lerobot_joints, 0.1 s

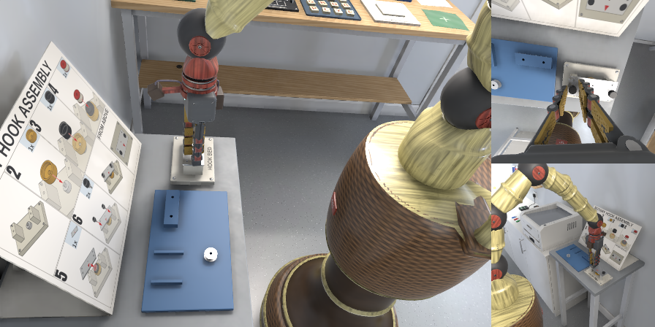R joints -6 13 31 96 0 40 165, 567 55 77, 0 0 -100, 35 -94 0, 25. Torso joints 243. Camera 478 633 658, -3 -70 -71, -99 -10 13
{"j1.pos": -5.8, "j2.pos": 13.0, "j3.pos": 30.7, "j4.pos": 96.0, "j5.pos": 0.2, "j6.pos": 40.1, "j7.pos": 165.3, "grip.pos": 19, "t1.pos": 243.1}

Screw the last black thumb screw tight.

{"j1.pos": -5.8, "j2.pos": 12.9, "j3.pos": 30.7, "j4.pos": 96.0, "j5.pos": 0.1, "j6.pos": 40.1, "j7.pos": 159.6, "grip.pos": 19, "t1.pos": 243.1}
